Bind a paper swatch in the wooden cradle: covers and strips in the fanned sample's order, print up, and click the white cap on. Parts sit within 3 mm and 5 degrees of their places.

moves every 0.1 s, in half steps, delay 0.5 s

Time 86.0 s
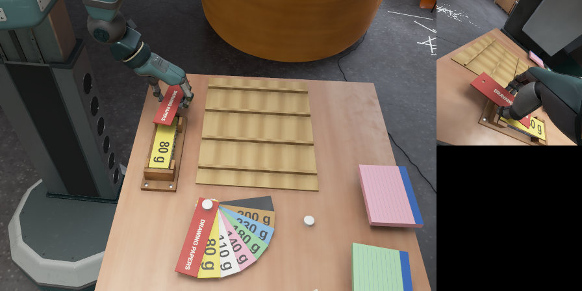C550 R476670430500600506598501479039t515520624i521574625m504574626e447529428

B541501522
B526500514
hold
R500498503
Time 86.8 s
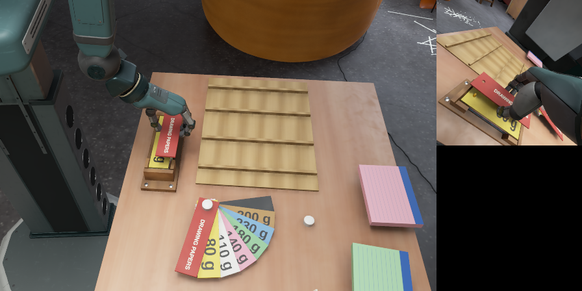C550 R477670406499600507600501494039t515520624i521574625m504574626e449529401

R499500502
hold
hold
R483510498
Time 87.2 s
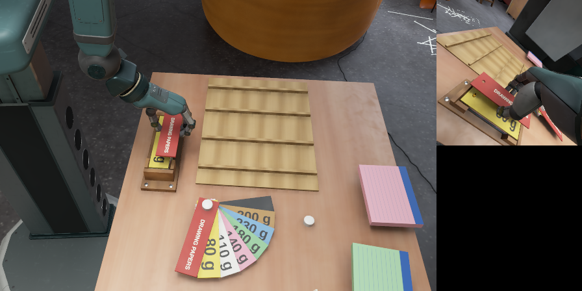C550 R477670406499600507600501494039t515520624i521574625m504574626e449529401

R467518498498498499500
R470524498
R486522498
R496520499
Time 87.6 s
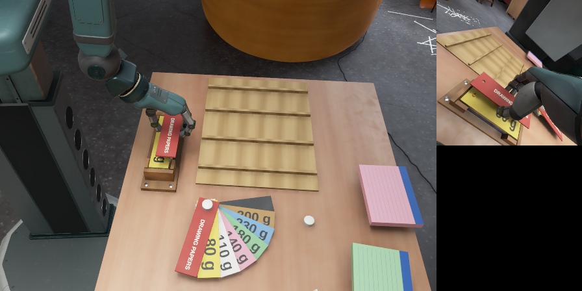C550 R477670406499600507600501494039t515520624i521574625m504574626e449529401

R497518500
R500516500
R500514500
R500508500
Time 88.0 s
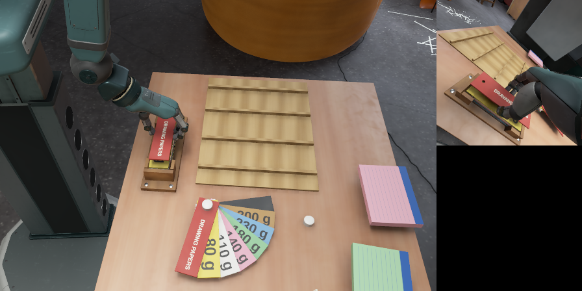C550 R472673406500600506600500495039t515520624i521574625m504574626e451532401

hold
hold
Rt500513497i500492498m501495498
R500502500t500504500i500497500m500498500
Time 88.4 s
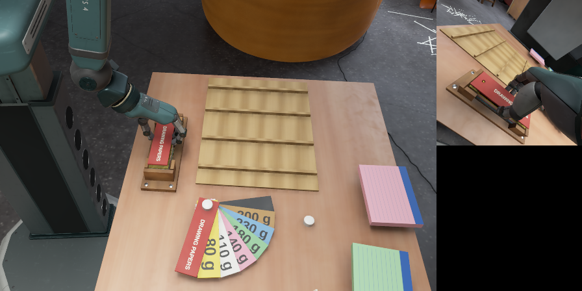C550 R472677406500600506600501495039t515520624i521574625m504574626e452537401

Rt500499500i500501500m500501500
Rt500497500i500503500m500503500
Rt500495500i500505500m500505500
R500494500t500494500i500507500m500506500
R505472497t500496500i500504500m500504500
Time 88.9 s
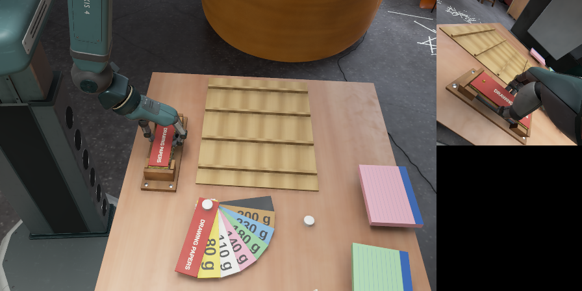C550 R472678406500600506600500495039t515520624i521574625m504574626e453538401

R516452490498502499500i500501500
R548454472498506499500
R579472454498510499500m500499500
R599488443497512500500
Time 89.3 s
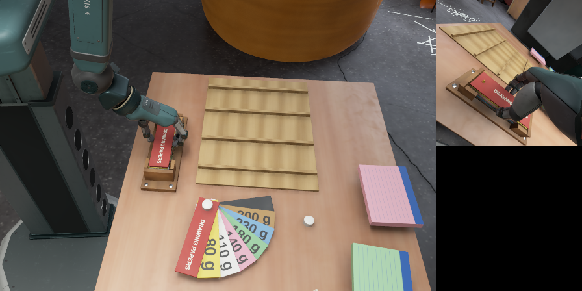C550 R472678406500600506600501495045t515517625i521577625m504577626e453538401

R603496438497510500500
R603496438497510500500
R602496437497510500500
R602496437497508500500
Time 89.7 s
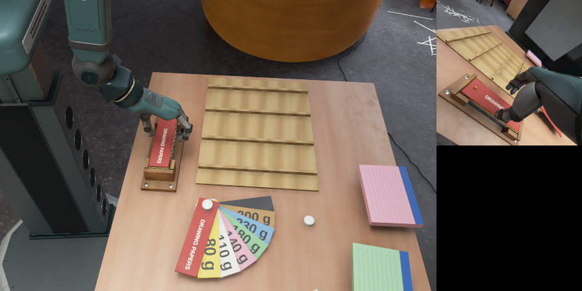C550 R476671403500600505600500493053t515513625i521581625m504581626e450531399

R602498437498506499500
R600498439497506497500
R600496439497504497500
R600496439497504500500
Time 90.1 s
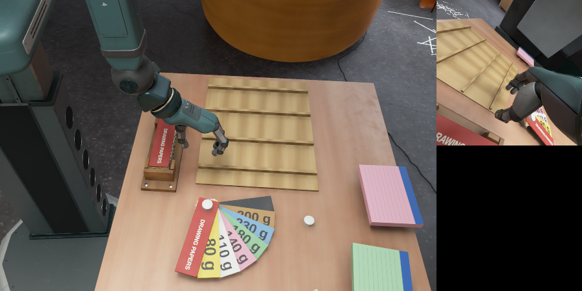C550 R497669392500600504599500486052t515513625i521580625m504580626e449531392

R602498440497504500500
R602498440
R598498442498504499500
R581498451498502499500
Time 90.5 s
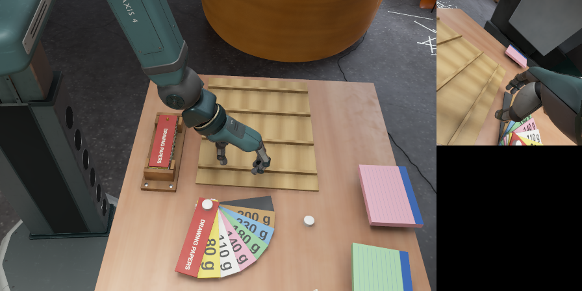C550 R518669379500600503598500481052t515513625i521580625m504580626e451537386

R561498463498502499500
R534498479
hold
hold
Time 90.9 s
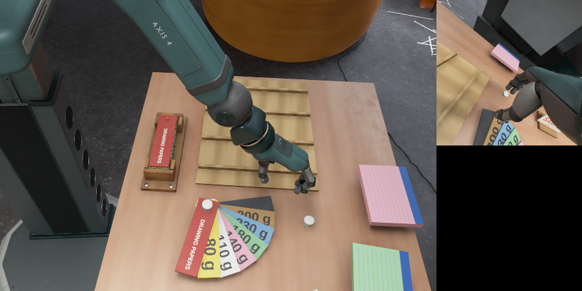C550 R539669367499600501598501478052t515513625i521580625m504580626e454549381

hold
hold
hold
hold
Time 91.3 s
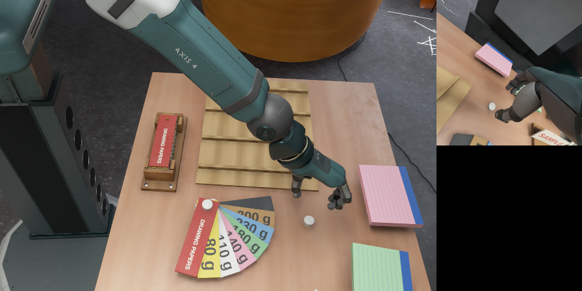C550 R552668359499600500597501476052t515513625i521580625m504580626e455562379

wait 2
R500534497t500505500i500495500m500494500
R500568497498500499500
R498586499t500505500i500495500m500494500
R500574500t500505500i500495500m500496500
R498558499t500504500
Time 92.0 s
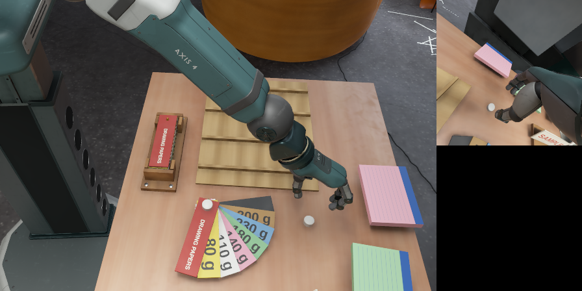C550 R552668359500600500597500476052t515513625i521580625m504580626e455562379

R498540499t500500499i500499500
R500520500t500505499i500496499m500497499
Rt500501500i500499500m500499500
Rt501506499i500496499m500498499
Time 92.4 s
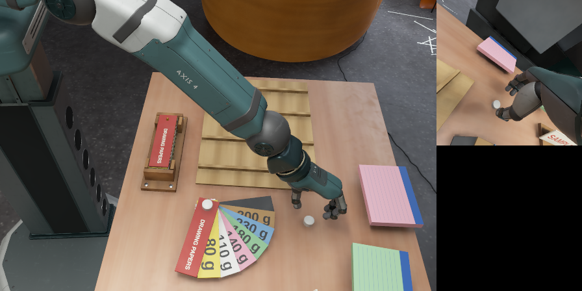C550 R552679359500600500597500477043t515517625i521576625m504574626e455573379

Rt501511498i499493499m500497499
R498500499t500504500i500495500m500494500
Rt500508501i500491501m500489501
R500500500t499506502i500491501m500489501
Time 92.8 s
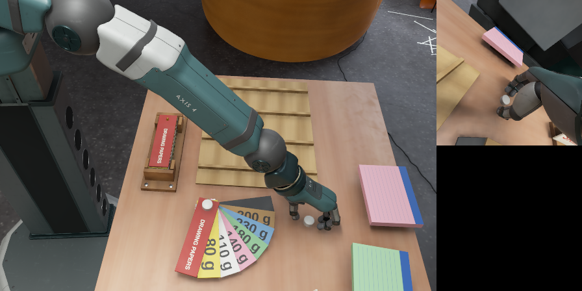C550 R552688359500600500597500477037t515520624i521572625m504572625e454584379

Rt500508501i500496500m500495500
Rt500500499
Rt501506497i500496498m500498498
Rt501510496i500492498m500496498
